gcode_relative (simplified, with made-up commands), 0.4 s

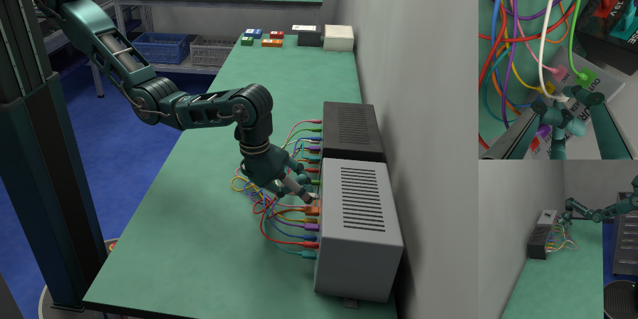R 672 -215 947, 70 9 -71, 70 7 71, 23, tips 0 30 107, 15 9 154, -11 6 152. Base. Camera 660 -893 1488, -15 82 -56, 98 18 -1

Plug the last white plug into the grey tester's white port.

G91 G1 X3.6 Y-0.8 Z0.0 A0.0 B0.0 C0.0 S8.4
